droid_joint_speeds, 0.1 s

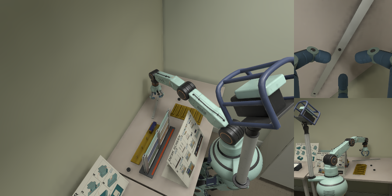R joints 36 62 37 6 73 -38, 540 -406 62, -1 0 -100, 100 1 -1, 44, tips 0 -30 133, 26 15 132, -26 15 133. Torso joints 224. Base. Camera 213 721 1266, 24 -65 -72, -96 -27 -8

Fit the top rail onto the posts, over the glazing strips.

[0.01, 0.12, -0.11, 0.01, -0.02, -0.07, 0.69, 0.000, 0.000, 0.000, 0.000, 0.000, 0.000, 0.000, 0.000, 0.000, 0.000, 0.000, 0.000, 0.00]
